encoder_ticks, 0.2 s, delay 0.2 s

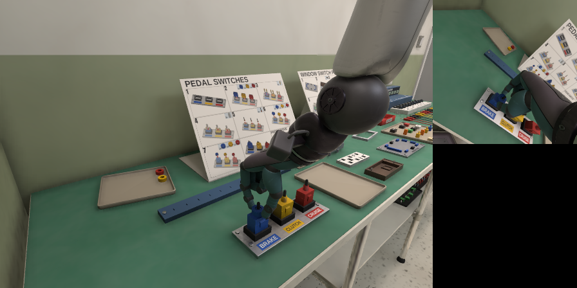R joints 48 43 17 135 -5 -31 -18, 392 -149 68, 0 0 -100, 96 -28 0, 10, tips 16 29 125, 15 62 126, 6 45 70, -10 42 62, -21 41 55. Torso joints 765. Base. Camera 265 191 330, 50 -78 -36, -84 -54 0
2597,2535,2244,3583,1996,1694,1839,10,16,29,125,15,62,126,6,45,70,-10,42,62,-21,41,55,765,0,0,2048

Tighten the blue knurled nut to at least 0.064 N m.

2597,2534,2244,3583,1997,1694,1839,15,7,26,125,23,65,126,6,45,69,-10,42,62,-21,41,55,765,0,0,2048
